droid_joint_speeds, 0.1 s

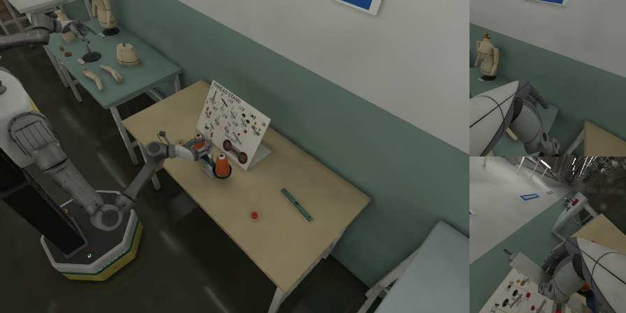R joints 2 39 -12 109 -41 -59 164, 628 -492 219, 100 1 -9, 1 -100 0, 20, tips 15 30 134, 27 65 135, 8 66 135, -11 46 60. L joints -12 87 20 134 54 -52 111, 562 429 390, 51 -57 -64, -74 -67 0, 44, tips 12 -9 134, 17 -92 135, 7 -47 81, -11 -44 71. Torso joints 685. Base. Camera 120 -1247 1192, 43 48 -77, 74 -67 0

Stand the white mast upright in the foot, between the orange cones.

[-0.01, -0.06, 0.05, 0.01, -0.02, 0.03, -0.06, 0.95, 0.000, -0.140, 0.060, 0.012, 0.069, 0.029, 0.004, 0.062, 0.031, 0.000, 0.000, 0.000, 0.00, 0.00, 0.01, 0.00, 0.01, 0.00, 0.00, 0.58, 0.000, 0.000, 0.000, 0.000, 0.000, 0.000, 0.000, 0.000, 0.000, 0.000, 0.000, 0.000, -0.002, 0.000, 0.000, 0.00]
